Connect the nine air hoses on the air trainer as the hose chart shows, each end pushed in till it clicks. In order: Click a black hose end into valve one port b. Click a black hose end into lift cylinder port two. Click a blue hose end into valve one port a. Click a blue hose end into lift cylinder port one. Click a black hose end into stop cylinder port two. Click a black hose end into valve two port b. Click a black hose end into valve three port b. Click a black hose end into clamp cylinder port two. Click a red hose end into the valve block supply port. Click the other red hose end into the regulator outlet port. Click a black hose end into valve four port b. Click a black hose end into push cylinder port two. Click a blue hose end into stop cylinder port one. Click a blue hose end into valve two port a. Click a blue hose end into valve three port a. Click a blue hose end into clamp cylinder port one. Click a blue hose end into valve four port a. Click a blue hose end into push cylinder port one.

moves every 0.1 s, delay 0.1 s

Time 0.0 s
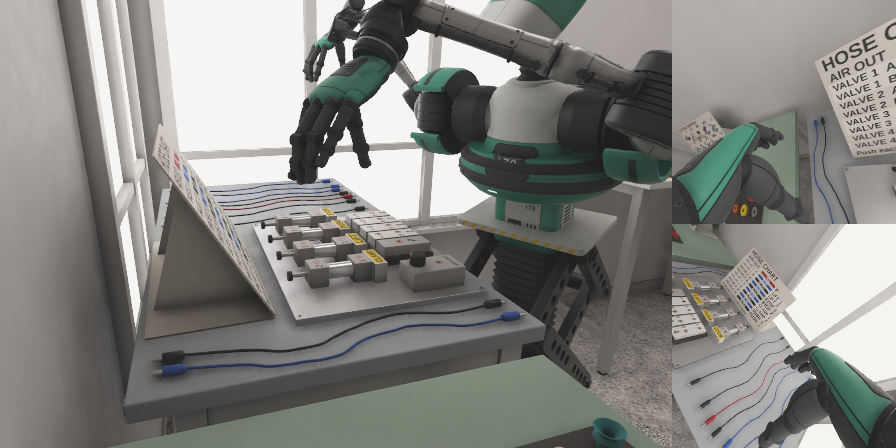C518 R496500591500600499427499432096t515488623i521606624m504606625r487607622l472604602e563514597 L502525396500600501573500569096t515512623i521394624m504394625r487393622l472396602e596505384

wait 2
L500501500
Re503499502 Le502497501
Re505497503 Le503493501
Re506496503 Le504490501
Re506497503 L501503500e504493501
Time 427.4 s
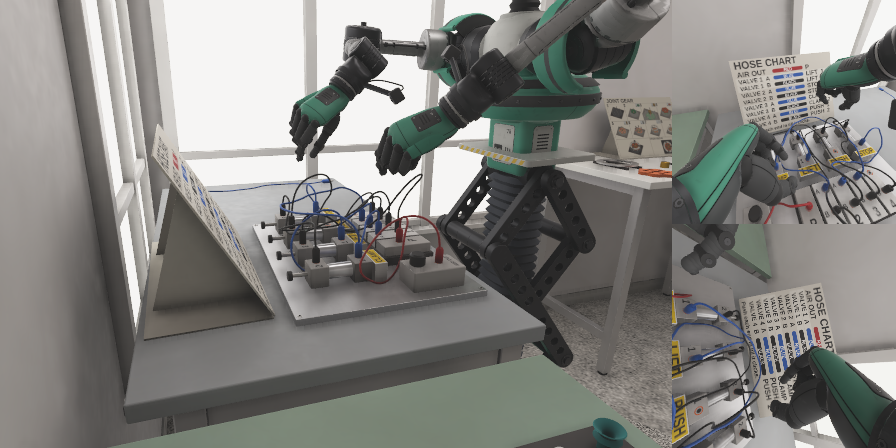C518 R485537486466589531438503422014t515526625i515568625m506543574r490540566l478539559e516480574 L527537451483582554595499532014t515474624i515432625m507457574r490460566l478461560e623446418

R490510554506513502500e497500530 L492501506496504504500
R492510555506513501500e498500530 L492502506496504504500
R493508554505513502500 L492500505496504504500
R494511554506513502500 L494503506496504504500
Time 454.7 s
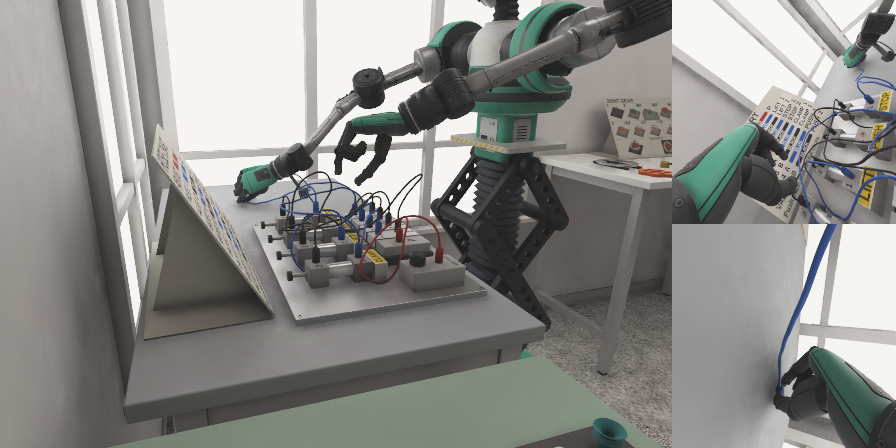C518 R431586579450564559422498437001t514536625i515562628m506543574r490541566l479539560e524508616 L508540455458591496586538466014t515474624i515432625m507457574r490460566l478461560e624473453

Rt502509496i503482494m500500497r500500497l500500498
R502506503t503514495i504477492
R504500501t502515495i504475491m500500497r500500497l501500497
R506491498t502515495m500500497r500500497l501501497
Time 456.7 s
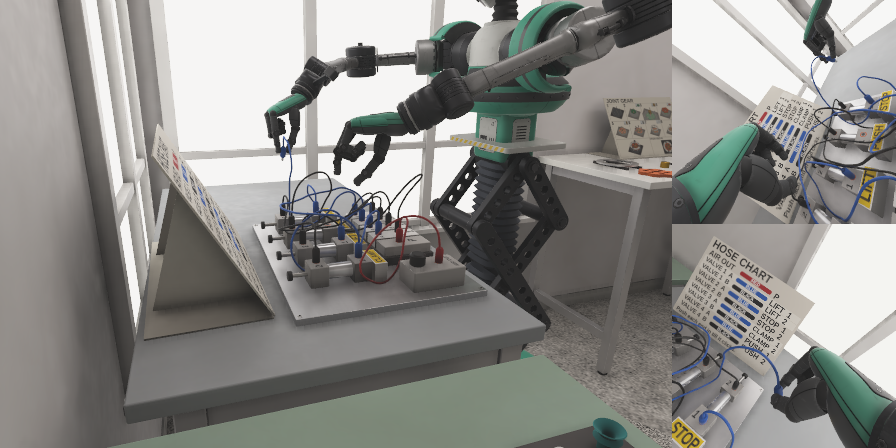C518 R470539523503597475412490454002t518534625i516558627m506545563r490543556l478542551e519489627 L507540455458591496586538466014t515474624i515432625m507457574r490460566l478461560e624473453

R525486455486499490500
R525488454487499490500t499511496i502488496
R525492453487499490500
R527499453488499490500
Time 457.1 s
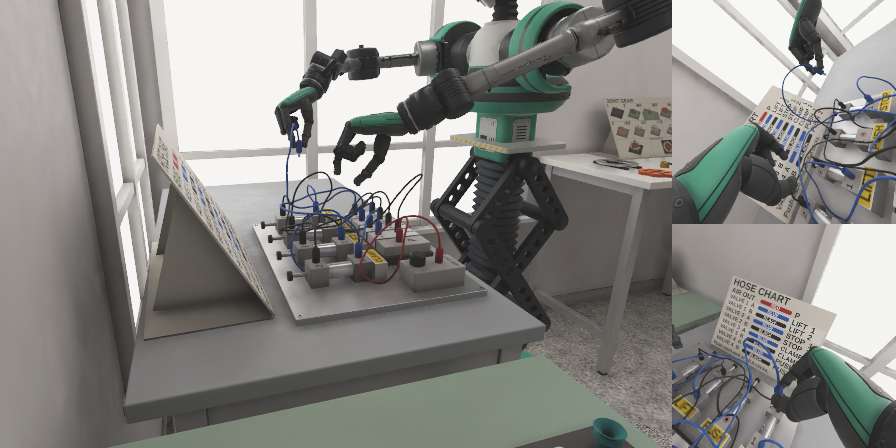C518 R481534503517589457411495454002t517534624i516558627m506545564r490543557l478542551e520491616 L507540455458591496586538466014t515474624i515432625m507457574r490460566l478461560e624473453

R526510456488499490500t500513496i502487496r499500499
R525522462489499491500t500515495i502485495m500500499
R521536476491500493500t501517494i503483494
R515546490494500496500t501518494i503481493l500500499
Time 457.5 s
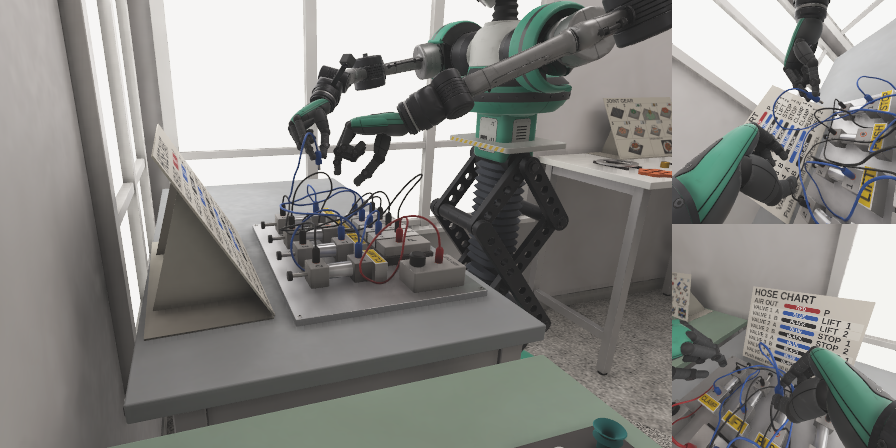C518 R492542487529579445412500453002t516535624i516558627m506545563r490543556l478542551e524499606 L507540455458591496586538466014t515474624i515432625m507457574r490460566l478461560e624473453

R509549503497500498500t501520493i504479492
R505544510t500514496i502485495
R502534512t500508498i502487496
R501525510
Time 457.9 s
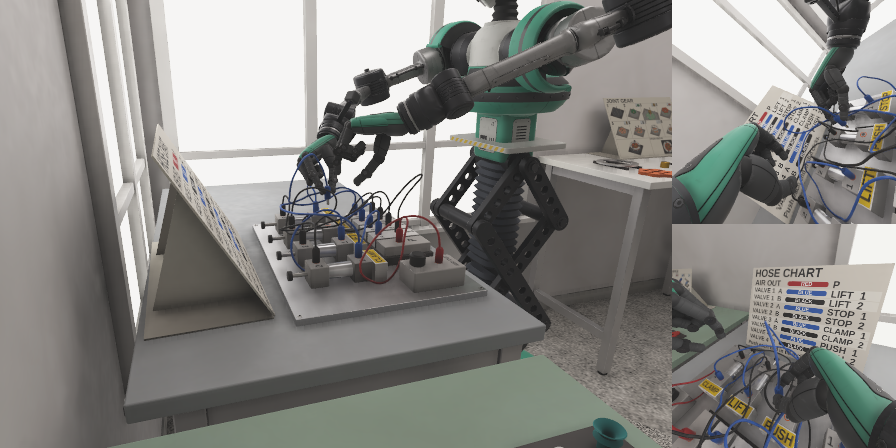C518 R494560490530577443412500453002t515534624i516558627m506545563r490543556l478542551e527509608 L507540455458591496586538466014t515474624i515432625m507457574r490460566l478461560e624473453

R500516507l500500501
R500511505t501510497m500500501
R500506503
R500503502
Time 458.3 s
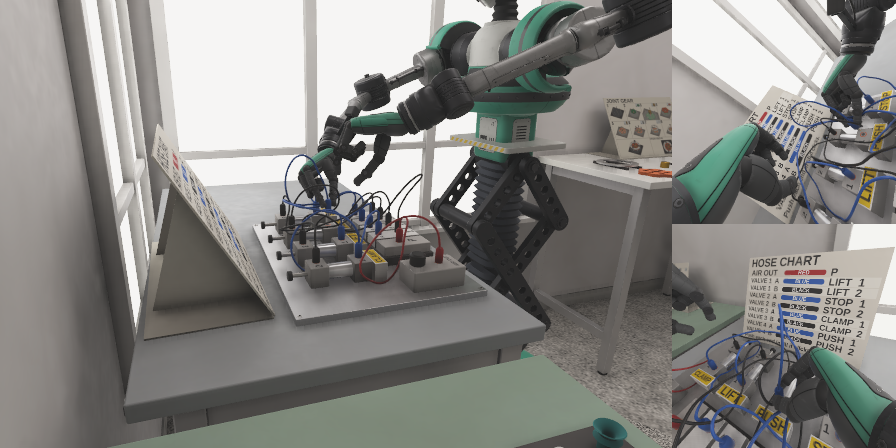C518 R495565492530577443412500453002t515534625i516557627m506545563r489543556l478542551e527511609 L507540455458591496586538466014t515474624i515432625m507457574r490460566l478461560e624473453

hold
hold
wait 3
R500502499499500500500
R500504498
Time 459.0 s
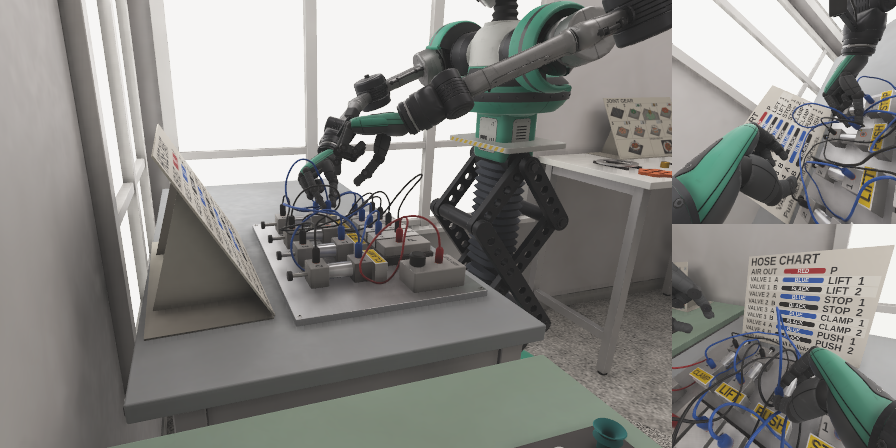C518 R494565492530577443412500453002t515534625i516557627m506545564r489543556l478542551e527511609 L507540455458591496586538466014t515474624i515432625m507457574r490460566l478461560e624473453

R500506499
R500505499
R500503500
R501501500500500499500
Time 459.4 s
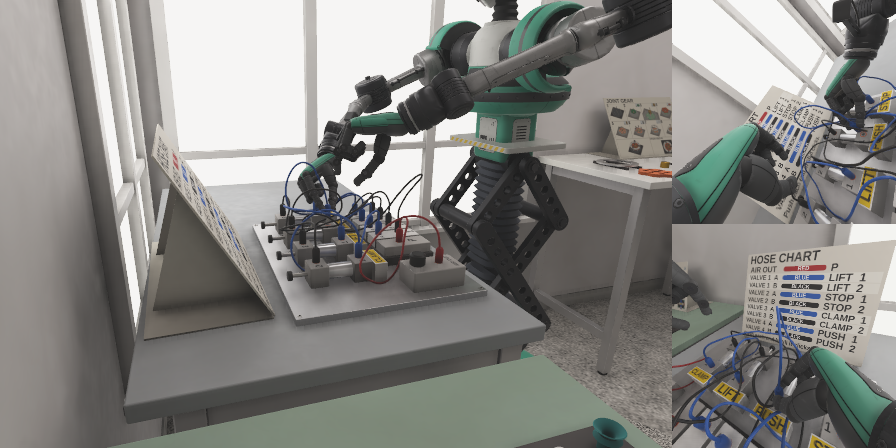C518 R494568491530576443412500453002t515534625i516557627m506545564r489543556l478542551e528512609 L507540455458591496586538466014t515474624i515432625m507457574r490460566l478461560e624473453

hold
R500500500500500500500
hold
hold
hold
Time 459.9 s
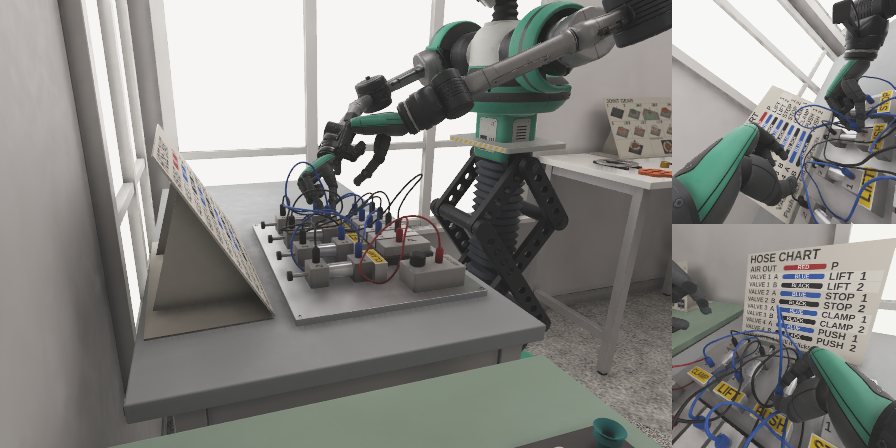C518 R494568491530576443412500453002t515534625i516557627m506545564r489543556l478542551e528512608 L507540455458591496586538466014t515474624i515432625m507457574r490460566l478461560e624473453

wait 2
R500502501
R500504501
R500504500
R500503500
R500502500
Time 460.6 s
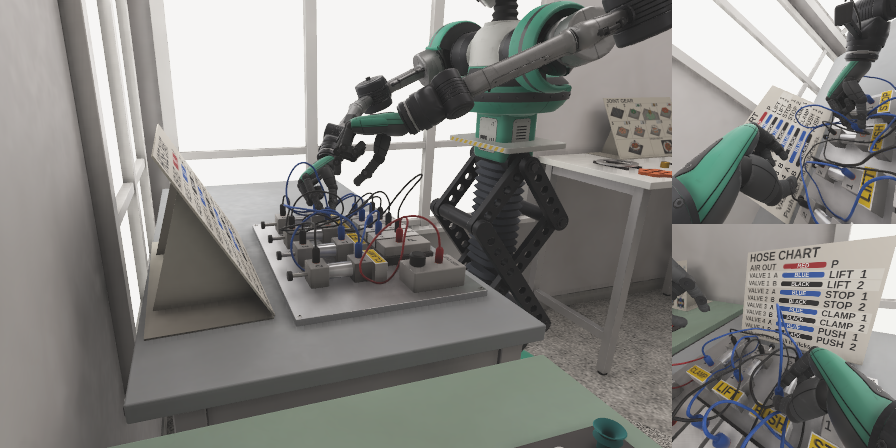C518 R494569491530576443412500453002t515534625i516557627m506545564r489543556l478542551e528513608 L507540455458591496586538466014t515474624i515432625m507457574r490460566l478461560e624473453

R500502500
R500502500
Rt501512497i502485495
Rt501513496i502484494m500500499
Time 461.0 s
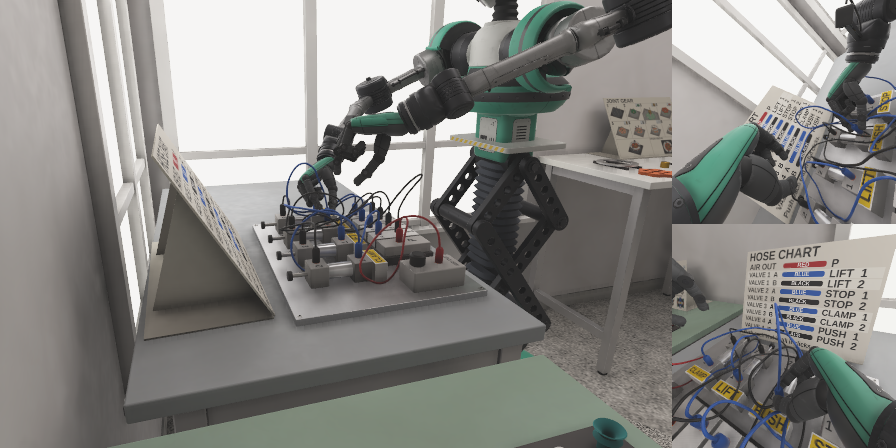C518 R494569491530576443412500453002t515534625i516557627m506545564r489543556l478542551e528513608 L507540455458591496586538466014t515474624i515432625m507457574r490460566l478461560e624473453

Rt502515495i503482493l501500500
Rt502517495i504481493
Rt502519494i504480492
Rt502520493i502479491
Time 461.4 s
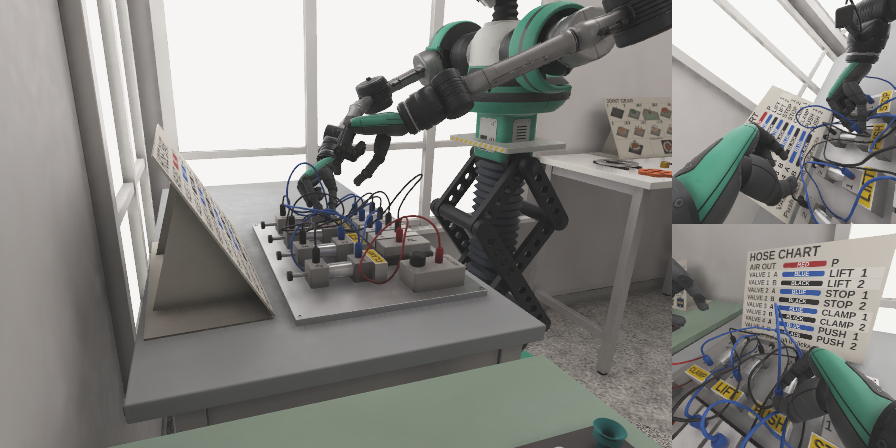C518 R494570492530576443412500453002t515534625i520556627m506545563r489543556l478542551e528513608 L507540455458591496586538466014t515474624i515432625m507457574r490460566l478461560e624473453

hold
Rt505518494i495482492
hold
hold
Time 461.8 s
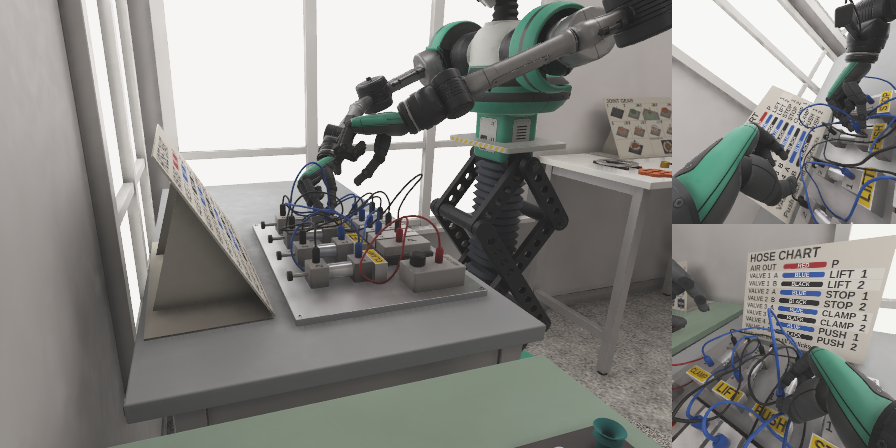C518 R494569491530576442412500453001t509533624i516555626m506545563r489543556l478542551e528513608 L507540455458591496586538466014t515474624i515432625m507457574r490460566l478461560e624473453

hold
R498501500503500497500
R496498499506500493500
R493495500508500491500
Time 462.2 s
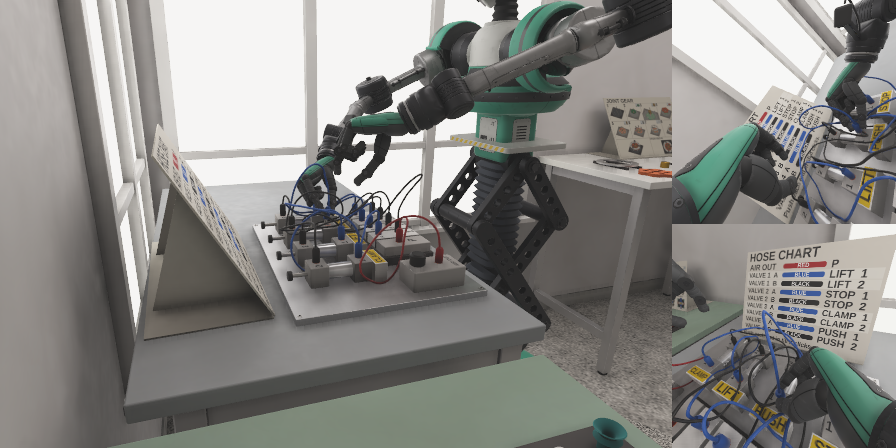C518 R494569491532576444412503453001t509533624i517555626m506545563r489543556l478542551e528511606 L507540455458591496586538466014t515474624i515432625m507457574r490460566l478461560e624473453

R491491502508500491500t507518495i502483494
R489490507505500494500t507512497i502488496l500500499
R490491513t507511498i502489497
R492495518l500499500
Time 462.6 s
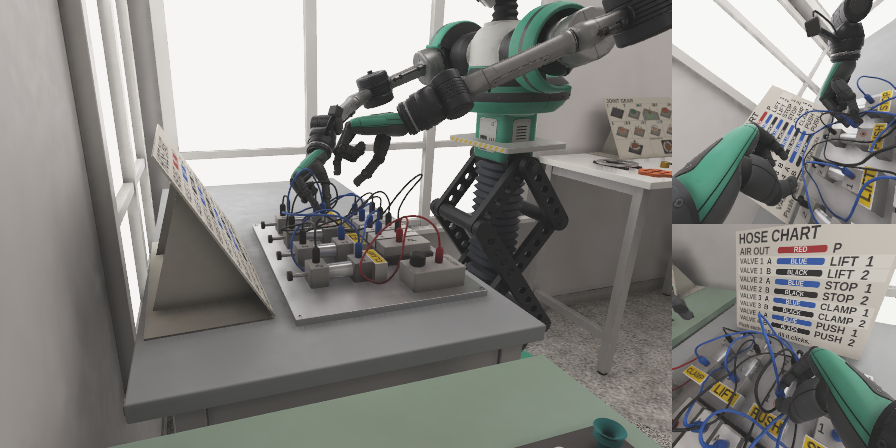C518 R490566493541577451413517454002t511533625i516555626m506545563r489543556l478542551e528508604 L507540455458591496586538466014t515474624i515432625m507457574r490460566l478461560e624473453

R497497519t504512497m500500501
R500499517t503513497i501487496
R501499513
R501499507
